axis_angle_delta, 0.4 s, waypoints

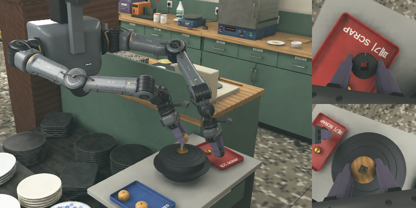R 661 176 183, 37 33 -87, 67 -74 0, 44. L 681 393 50, 35 15 -92, 38 -92 0, 44. Base. Camera 1699 -789 921, -72 57 -39, 62 79 1

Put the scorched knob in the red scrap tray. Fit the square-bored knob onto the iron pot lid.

right position: 0.0 0.0 -1.0; gripper: 3.4
left position: 0.0 0.0 -0.8; gripper: 3.4
base: 0.0 0.0 0.0
